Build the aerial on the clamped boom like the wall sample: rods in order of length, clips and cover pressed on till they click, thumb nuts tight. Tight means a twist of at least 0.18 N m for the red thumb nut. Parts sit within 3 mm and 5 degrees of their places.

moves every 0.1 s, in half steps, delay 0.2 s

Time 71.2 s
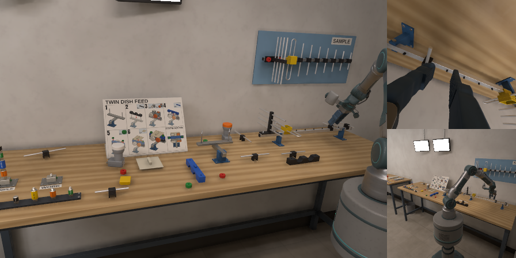C520 R718634670471586542416498446037e717528564

R417504402499442501500
R415508404498442501500
R416510407499440498500
R413510408499440498500
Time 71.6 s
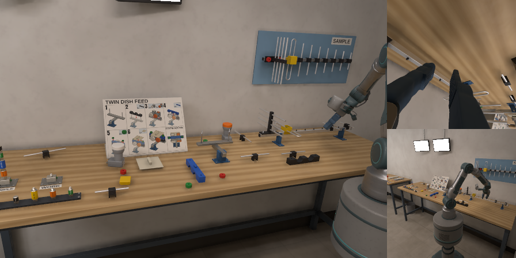C520 R701635649458586528444499417037e713522556

R411512409498440501500
R410514411498444501500
R411516414500446500500
R409518418500450500500
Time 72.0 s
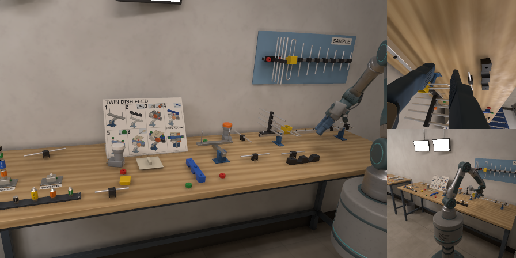C520 R682637630451587508485500401037e707520552

R408522426500456502500
R416524442500468502500
R430524463498476500500
R447520481498484500500
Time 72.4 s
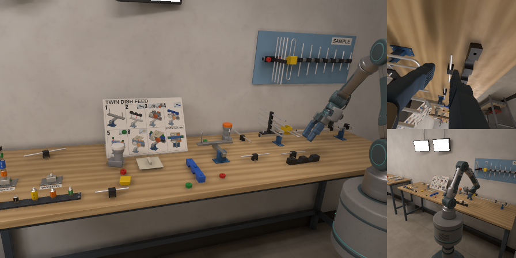C520 R663642613452587490521501402037e700520551

R464516495499490502500
R482508498
hold
hold
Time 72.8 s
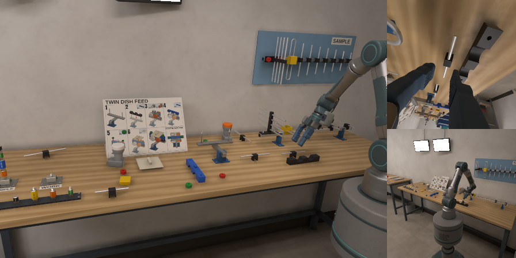C520 R651647608454587483534500406037e694522555

hold
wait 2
R501498498
R500498500
hold
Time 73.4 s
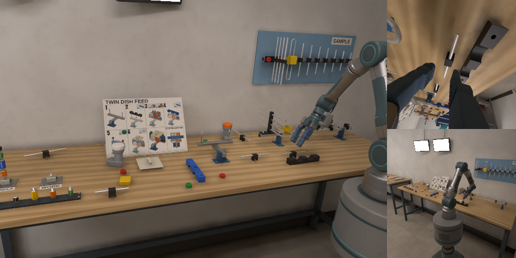C520 R650647608453587483534500406037e694522555

hold
hold
R491514490
R483530483
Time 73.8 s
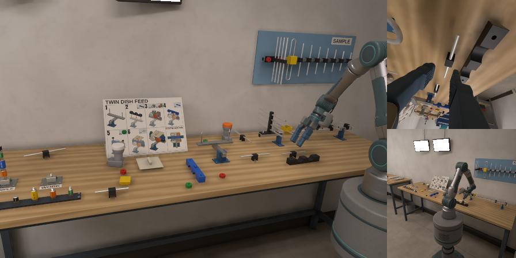C520 R650647609453587483534500406037e694522556

R486538487
R496536494
R501530498
R500524500
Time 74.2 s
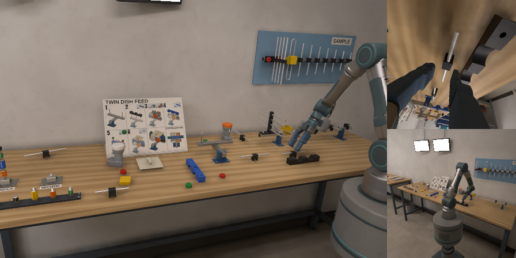C520 R648654607453587483534500406037e692524558

R500518500
R499510502
hold
hold
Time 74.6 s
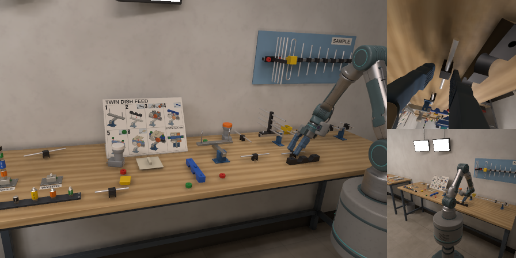C520 R648659607453587483534500406037e691527563

R499498497500500500479
hold
hold
hold
hold
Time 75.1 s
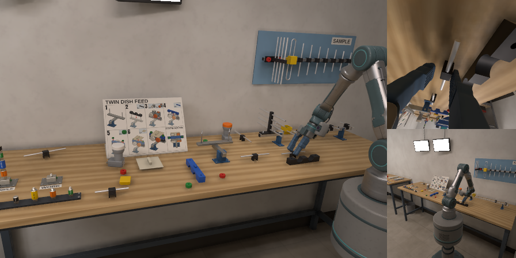C520 R647660607453587483534500406031e690527564

hold
R501498498502500501494
hold
hold
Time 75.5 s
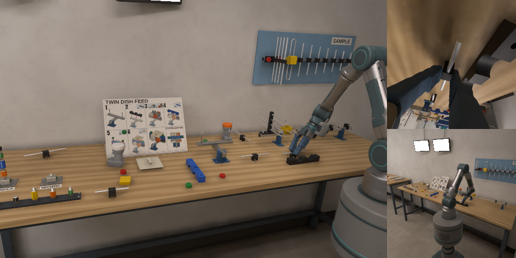C520 R647660607453587483534500406021e690527564

hold
R499476496500500500490
R502452494500502500500
R516428491500510500500
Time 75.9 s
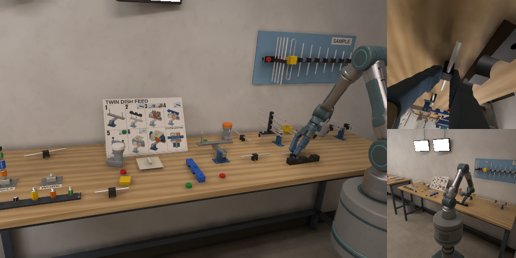C520 R648659607453587483534500406021e691527563

R533418490500520500500
R553418510500532500500
R569426537498538500500
R577442561498544500500
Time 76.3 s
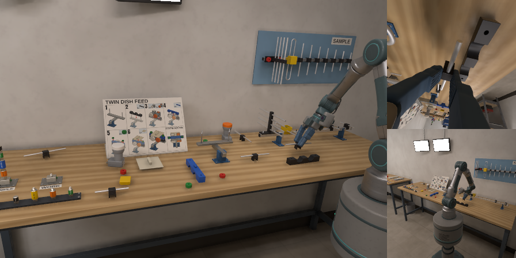C520 R652644607451587489524501403020e695520552

R578458575500550500500
R579468581500554500500
R579474586500556500500
R576482588502558500500
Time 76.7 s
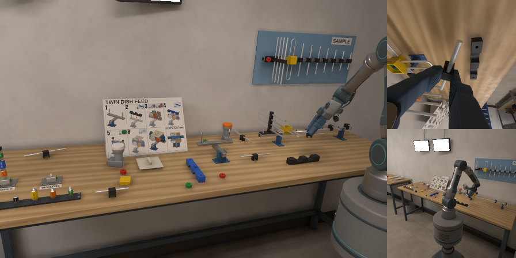C520 R669633621450586505489499401020e702517544

R574486591502560500500
R571490593502560499500
R570496595502558499500
R569500596502556499500
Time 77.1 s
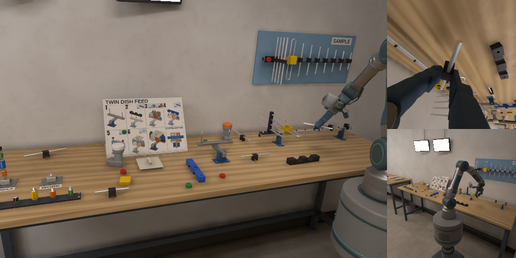C520 R686629640457586525448498415020e706518546

R567502600502554499500
R563508601503548500500
R555514599503544500500
R542516586503534500500
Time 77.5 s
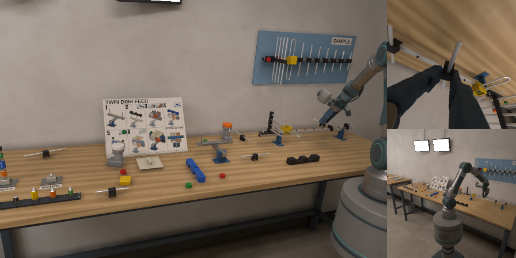C520 R701630662470587540418498443020e709521555

R526516572503524499500
R515514553503516499500
R505512536503510499500
R502506516
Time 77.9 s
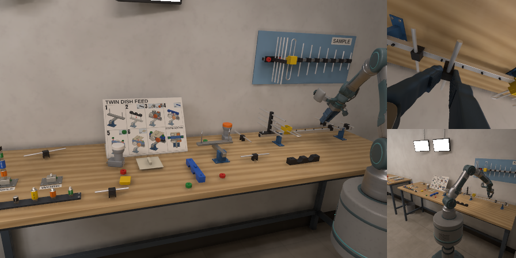C520 R709634680480587546407498463020e711529567

hold
R499498497500500500500
hold
hold
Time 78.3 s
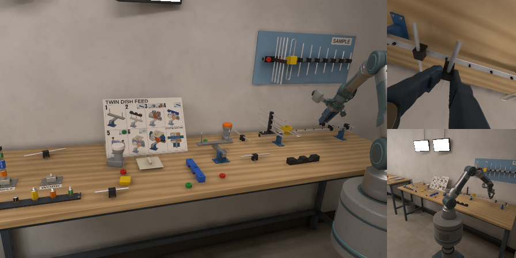C520 R710635683482586547406499466020e711531571

R507512503
R515524506497498501500
R513524505
R506518501
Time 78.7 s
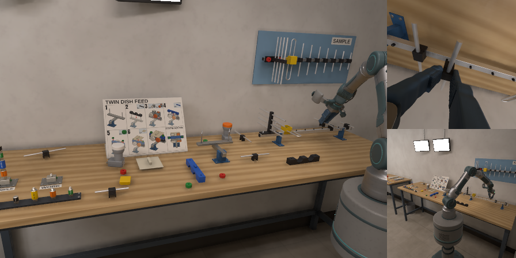C520 R711637684482587546406498466020e711532572

R502512496
R500514496
R500514496
R499514497
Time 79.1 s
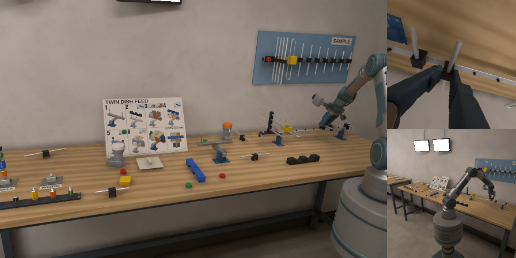C520 R712642685481587545406498465020e713535575

hold
hold
R499508497
R499514497
R499522497
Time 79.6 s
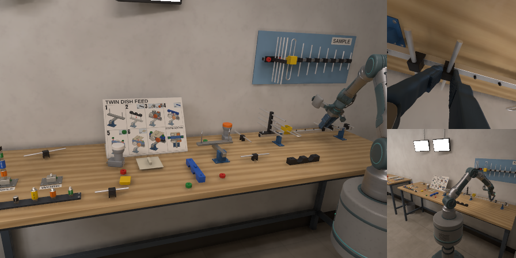C520 R712644685481587546406498465020e713536576

R499530497
hold
hold
R499516497
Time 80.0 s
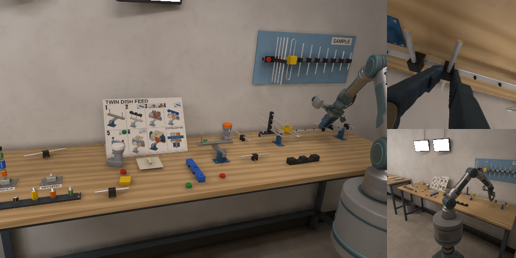C520 R712644684481586547406499465020e713536576

R499504497
R499498497
R499492497
hold
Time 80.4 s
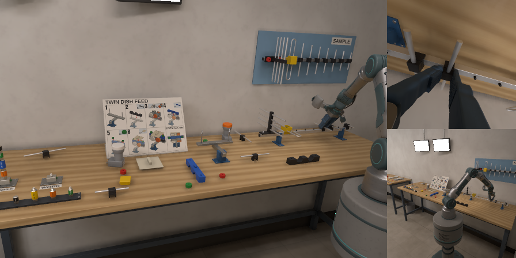C520 R712644685481587546406498465020e713536576

hold
R499492497500500500513
hold
hold
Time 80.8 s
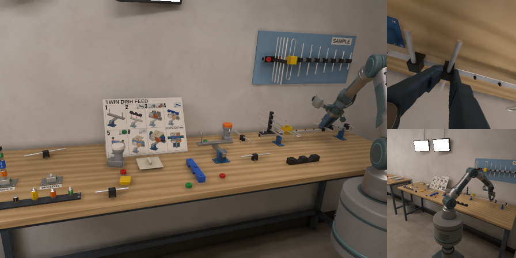C520 R712644685481587546406497465020e713536576

hold
hold
hold
R500492496
R496486494
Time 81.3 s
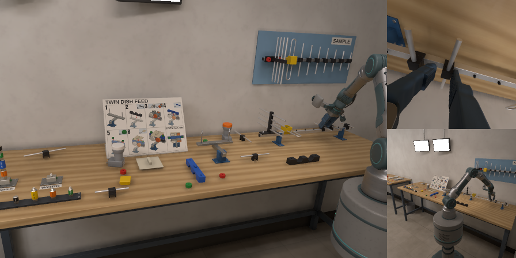C520 R712644685481587545406497465034e713536576

R493472492
R487462485500500500503
R466466463
R441478436
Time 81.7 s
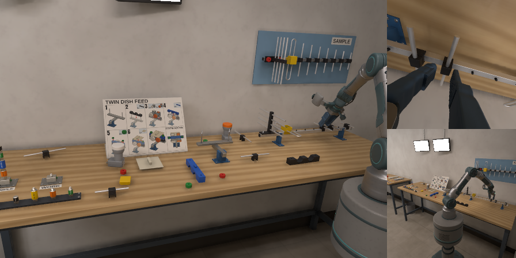C520 R711640684481587546406497465034e712534574

R423484419
R418486413
R420490410
R421492407
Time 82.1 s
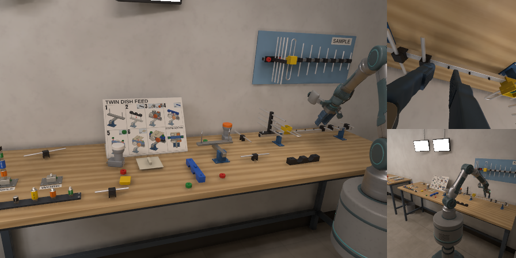C520 R698635670481587546406498466037e707526564

R421494405500494500500
R421494405500488500500
R419496406497478501500
R419498404497466501500
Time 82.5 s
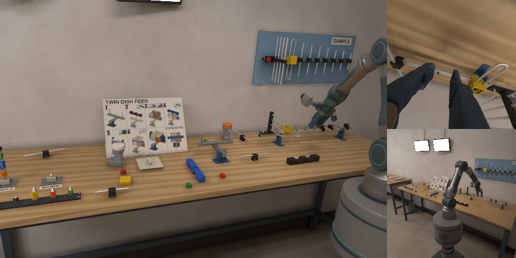C520 R680634650480587546407499463037e700519549

R419500404500456500500
R417502405500450500500
R415504405499444502500
R413506405499440502500
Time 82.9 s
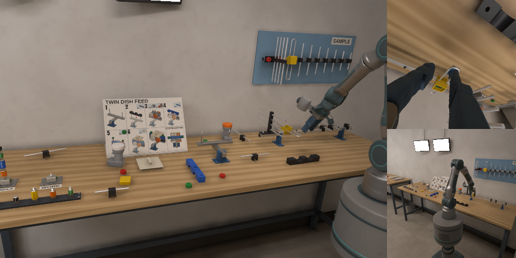C520 R663634630470587539420499440037e698514537

R412506407500438500500
R409510411500436500500
R407512414498436501500
R403514422498438501500
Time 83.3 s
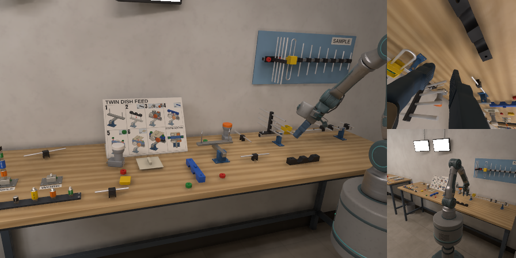C520 R644636610457587523453500412037e696513531

R397516431499440503500
R393520441498442502500
R387522457500446502500
R386522473500452502500
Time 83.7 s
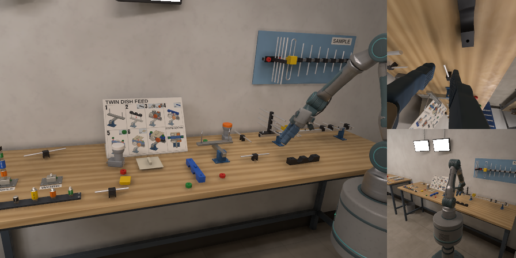C520 R623640594451587502496500400037e689515535

R398518492500464502500
R418514505499474504500
R442510510499482504500
R462506510499490502500
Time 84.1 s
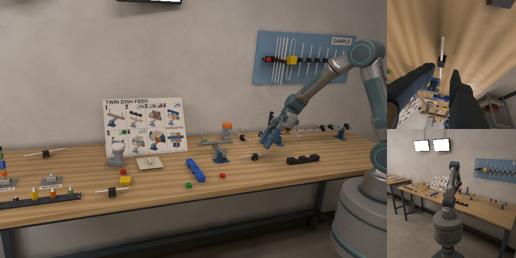C520 R600645590453587487527500404037e675521545

R481500506
R493498502501498503500
R500498500
hold
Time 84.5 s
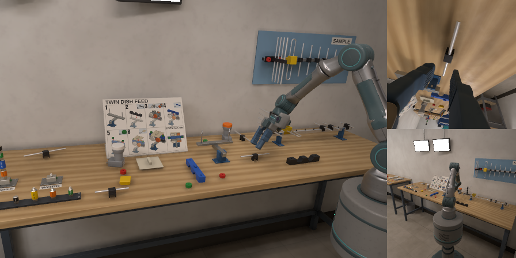C520 R593647592453587483534500406037e668525549

hold
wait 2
R504496501
hold
hold
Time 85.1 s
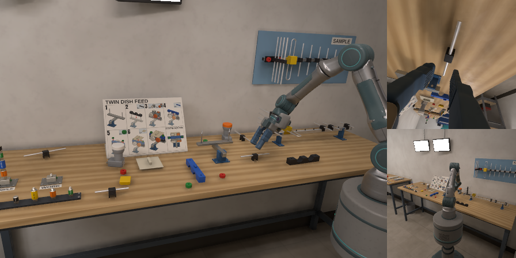C520 R593647592453587483534500406037e668526550

R501498498
hold
R501508498
R503526499498502499500
R502540501
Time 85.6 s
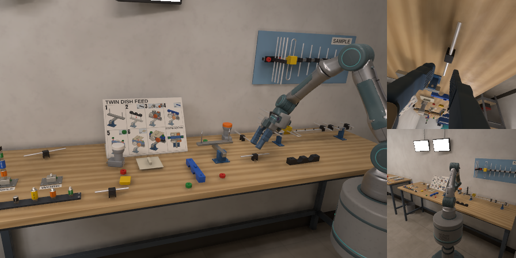C520 R593647592453587483534500406037e669526550

R502540501
R503534499
R501528498
R500522500
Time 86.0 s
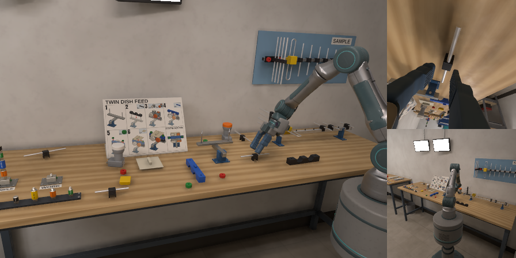C520 R593654592453587483533499406037e665529553

R499514502
R501506503
hold
hold
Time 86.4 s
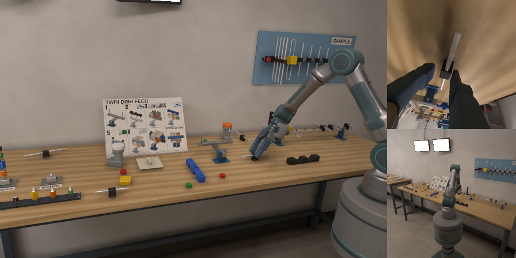C520 R593660593453587483533499406037e663531556

R501496498500500500479
hold
hold
hold
hold
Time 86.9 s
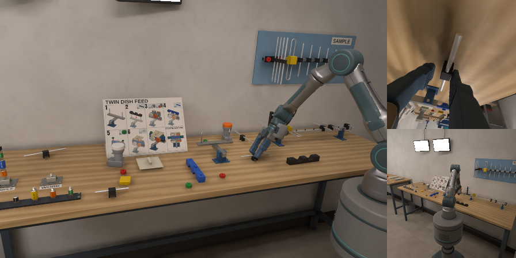C520 R593660593453587483533499406034e663532556

hold
R503498499500500500493
R503498499500500500504
hold
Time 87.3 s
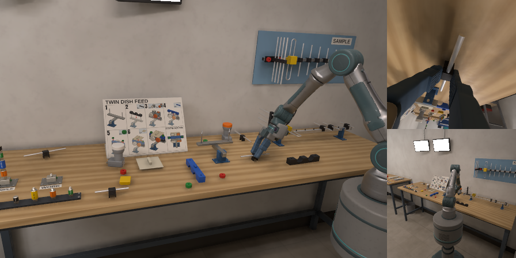C520 R593660593453587483533499406021e663532556

hold
hold
hold
hold
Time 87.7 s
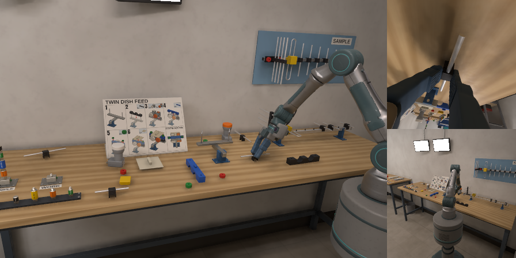C520 R593660593453587483533499406021e663532556

R501476498502500501490
R506452496
R524430487500500500500
R542418482
R559408486500502500500
